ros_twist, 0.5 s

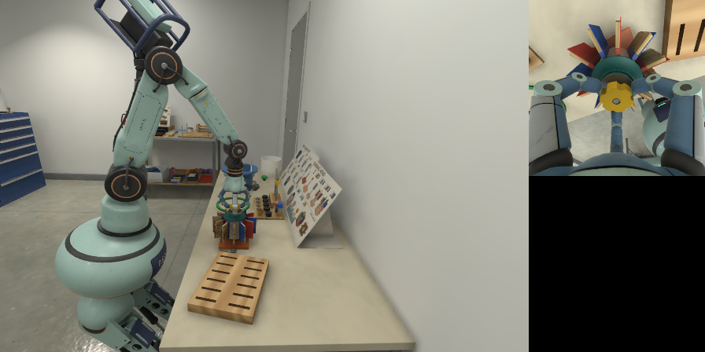R 312 116 147, 1 1 -100, -83 -55 -1, 46, tips 0 -31 132, 26 15 132, -27 15 133. Base. Camera 352 -807 612, 7 94 -33, 100 -6 5

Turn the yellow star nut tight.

twist: {linear: {x: 0.000, y: 0.000, z: 0.000}, angular: {x: -0.01, y: -0.01, z: 1.75}}
gripper: {position: 0.048}
thumb: {thumb_x: 0.000, thumb_y: 0.000, thumb_z: 0.000}
index: {index_x: 0.003, index_y: 0.002, index_z: 0.000}
middle: {middle_x: 0.000, middle_y: 0.000, middle_z: 0.000}
cmd_vel: {linear: {x: 0.000, y: 0.000}, angular: {z: 0.000}}
